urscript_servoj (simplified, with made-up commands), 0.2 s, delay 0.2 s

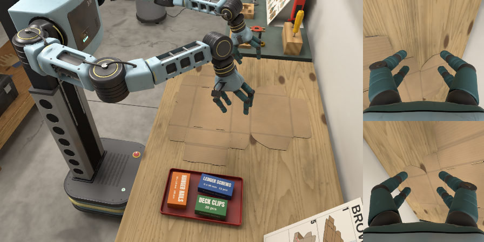R joints 87 24 -80 63 -112 82 57, 670 -173 1022, 35 -6 -93, -88 32 -35, 59, tips 19 -38 131, 19 37 131, -19 37 131, -19 -36 131. L joints 72 25 -66 56 -124 71 25, 704 215 953, 43 -2 -90, 90 -4 43, 64, tips 19 40 131, 19 -40 131, -19 -39 132, -19 40 131. Torso joints 722. Base. Camera 640 -868 1675, -15 67 -73, 98 19 -2
right: servoj([1.5159, 0.4243, -1.4019, 1.0943, -1.9557, 1.4253, 1.0027])
right: rq_move(121)
right: set_thumb([0.019, -0.038, 0.131])
right: set_index([0.019, 0.037, 0.131])
right: set_middle([-0.019, 0.037, 0.131])
right: set_ring([-0.019, -0.036, 0.131])
left: servoj([1.2600, 0.4400, -1.1439, 0.9732, -2.1558, 1.2309, 0.4428])
left: rq_move(110)
left: set_thumb([0.019, 0.040, 0.131])
left: set_index([0.019, -0.040, 0.131])
left: set_middle([-0.019, -0.039, 0.132])
left: set_ring([-0.019, 0.040, 0.131])
set_torso([0.722])
set_base([0.000, 0.000, 0.0000])

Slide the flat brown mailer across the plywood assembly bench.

right: servoj([1.4105, 0.4675, -1.4088, 0.8925, -1.9356, 1.1400, 0.4692])
right: rq_move(110)
right: set_thumb([0.019, -0.040, 0.131])
right: set_index([0.019, 0.040, 0.131])
right: set_middle([-0.019, 0.040, 0.131])
right: set_ring([-0.019, -0.040, 0.131])
left: servoj([1.2597, 0.4402, -1.1432, 0.9724, -2.1548, 1.2301, 0.4413])
left: rq_move(109)
left: set_middle([-0.019, -0.040, 0.132])
